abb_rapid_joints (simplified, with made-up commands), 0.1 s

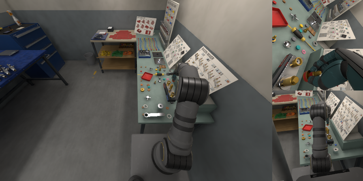R joints 5 28 -15 89 4 25 -7, 588 -167 990, -2 -13 -99, 97 -25 2, 7, tips 13 28 104, 20 48 105, 5 47 105. Torso joints 548. Base. Head 0 50. Camera 17 159 1516, 64 0 -77, 0 -100 0
MoveAbsJ [5.4,28.5,-14.6,88.9,3.8,25.2,-6.8], v10, fine, tool0;
g_MoveTo 6.6;
Set_thumb [12.8,28.3,104.3];
Set_index [20.0,48.2,105.2];
Set_middle [5.1,46.7,105.2];
Set_torso [548.2];
Set_base [0.0,0.0,0.0];
Set_head [-0.1,50.0];

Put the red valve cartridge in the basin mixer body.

MoveAbsJ [5.8,43.2,-14.6,71.1,5.3,28.1,-2.3], v800, fine, tool0;
g_MoveTo 0.0;
Set_thumb [13.8,34.3,102.8];
Set_index [19.0,45.2,104.2];
Set_middle [5.1,43.7,104.2];
Set_base [0.1,0.0,0.0];
